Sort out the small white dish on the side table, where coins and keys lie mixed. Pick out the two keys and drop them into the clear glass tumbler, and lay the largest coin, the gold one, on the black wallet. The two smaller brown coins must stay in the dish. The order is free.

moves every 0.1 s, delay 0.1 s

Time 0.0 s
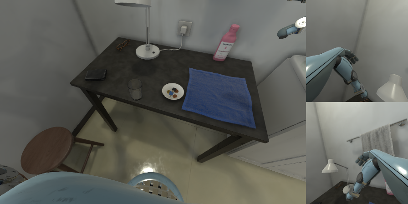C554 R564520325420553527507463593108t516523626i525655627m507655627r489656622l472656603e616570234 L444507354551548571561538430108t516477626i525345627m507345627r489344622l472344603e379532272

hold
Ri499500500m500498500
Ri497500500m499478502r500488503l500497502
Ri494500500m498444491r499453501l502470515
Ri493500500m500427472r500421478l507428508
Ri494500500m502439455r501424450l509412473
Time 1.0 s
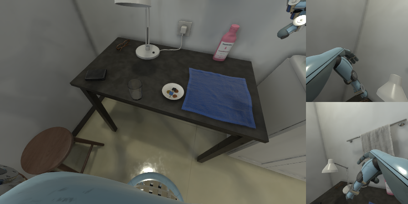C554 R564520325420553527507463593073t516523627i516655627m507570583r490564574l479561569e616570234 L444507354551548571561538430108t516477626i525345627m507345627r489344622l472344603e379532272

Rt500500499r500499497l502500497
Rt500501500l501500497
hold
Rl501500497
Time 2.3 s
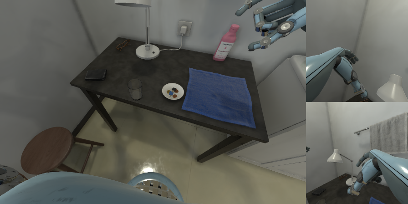C554 R557535331423563513488466593050t516537627i516637627m507569582r490563571l479560564e614573239 L444507354551548571561538430108t516477626i525345627m507345627r489344622l472344603e379532272

R478542518497485489500t500504500i500488500
R478542518497486489500i500488500
R478542518498486490500t500504498i500488500
R478541518498486490500t500508500i500488500
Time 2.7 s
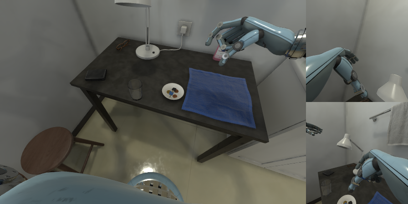C554 R547556339435575491458475587036t516543628i516620627m507569582r490563571l479560564e608576252 L444507354551548571561538430108t516477626i525345627m507345627r489344622l472344603e379532272

R479541518497486490500t500512500i500488500
R479540518497485490500t500512500i500488500
R479540517498485490500t500512499i500495500
R480539517498486490500t499512499i500496500
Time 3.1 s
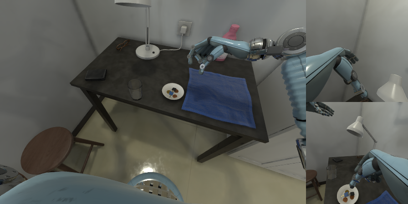C554 R538575346451583474436486576017t517555628i516607627m507569582r490563571l479560564e600575266 L444507354551548571561538430108t516477626i525345627m507345627r489344622l472344603e379532272

R481538516497486490500t499512499i500497500
R481538515498485490500t499511501
R482536515498486491500t499512499
R484533513498487491500t499505501i501496500m500499499l501500498
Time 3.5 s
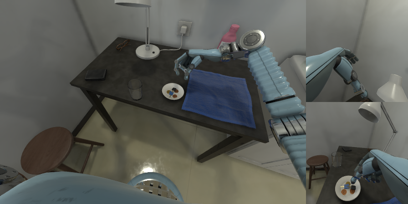C554 R531591352468587462421498561004t517567628i516606627m507569582r490563571l479560564e592573277 L444507354551548571561538430108t516477626i525345627m507345627r489344622l472344603e379532272

R489524509499490493500t499499498i501496499m500499496r500500497l501500497
R493515506500494496500t498500501i500499500m500499500r500500501l501500499
R497507503500497498500t499501500i500499500m500500499
Rt499504500i500498500m501500497r500500499l501501499
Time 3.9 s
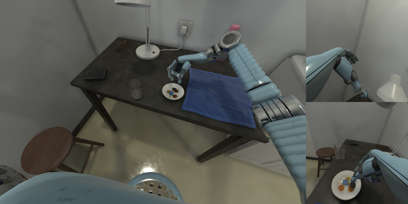C554 R527600356481588456413506549000t518570628i517604627m506568582r491562570l479560562e581569287 L444507354551548571561538430108t516477626i525345627m507345627r489344622l472344603e379532272

Rt499503498i500499500m501501500r500501501l501501500
Rt498499499i499500500 L500499499
R500501500t498499499i499501500
R500507499501500499500m500501500
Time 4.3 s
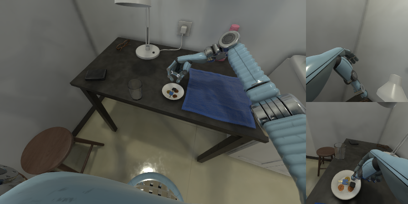C554 R527600356482588456413506549000t518574627i517604627m507568582r491563571l480561562e581568288 L444507354551548571561538430108t516477626i525345627m507345627r489344622l472344603e379532272

R500514499501499498500
R500520499501498498500
R500522498502498498500
R500518498
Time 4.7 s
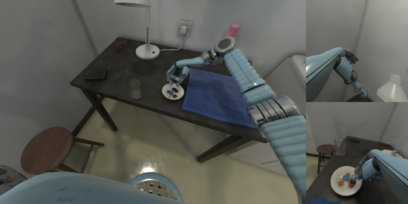C554 R528609355485590458412508547000t518574627i516605627m507568582r491563572l480561562e579571287 L444507354551548571561538430108t516477626i525345627m507345627r489344622l472344603e379532272

R500513499501499500500
R499511500
R500509500
R501506500
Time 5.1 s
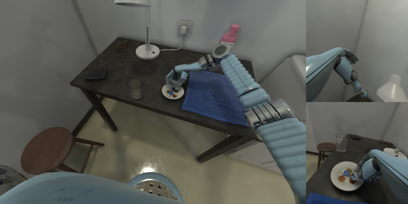C554 R527613355485590459412507547000t518574626i516605627m507568581r491563572l480561562e578573287 L444507354551548571561538430108t516477626i525345627m507345627r489344622l472344603e379532272

hold
Rt498500500
Rt498501500i500495500
hold
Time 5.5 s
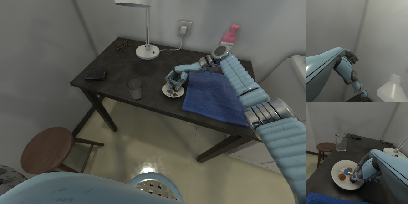C554 R527614356485590459412507547000t518574627i516605627m507568581r491563572l480561562e578572287 L444507354551548571561538430108t516477626i525345627m507345627r489344622l472344603e379532272

Ri500499500
Rt499505498i501497499m500500499r500500499l500500499
Rt499506498i501495499m500500497r500500497l500500498
R500502499t499506498m500499496r500500496l501500497
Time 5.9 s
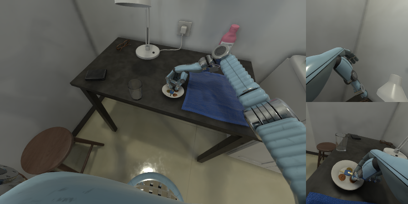C554 R527614356486590459412507547000t518576626i517602627m507569581r491563571l479561562e578573287 L444507354551548571561538430108t516477626i525345627m507345627r489344622l472344603e379532272

Rt499505499i500495499m500499496l501500497
Rt499505499i500495499m500499496r500500497
R501501499i500495499l500500498
hold
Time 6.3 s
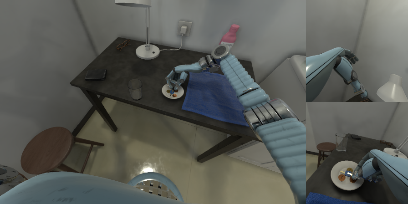C554 R527613355486590459412507547000t518578626i517600626m507570579r491563567l479561559e578573287 L444507354551548571561538430108t516477626i525345627m507345627r489344622l472344603e379532272

R501501500t499505498i501495499m501498497r499500499
R501500500
Rt499506498i501494499
Rm500498497r500501499l501500499
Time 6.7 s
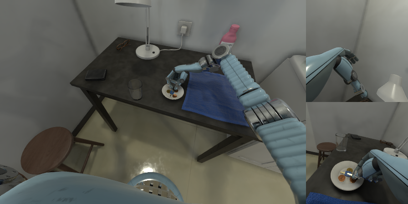C554 R527613355486590459412507547000t518578626i518599626m507570578r490563566l479561558e578573287 L444507354551548571561538430108t516477626i525345627m507345627r489344622l472344603e379532272

Rt499507498i500494499
Rt499508497i501493499m500498496r500501498
Rt499509497m501499496r500500497l501500498
R500496500i501492498r499500497l501500497
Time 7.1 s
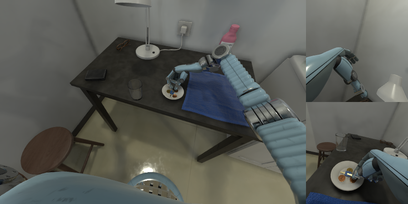C554 R527613355486590458412508547000t518579626i518598626m507571577r491563565l479562557e578572287 L444507354551548571561538430108t516477626i525345627m507345627r489344622l472344603e379532272

R500490499t499510497i501491498m500499496r499500496
R500482499t500510496m500499496l500500497
R500476500t500512496i501490498m500499496r500501497l500500497
R499476500t500514495i501488497m501499496r500501497l500501497
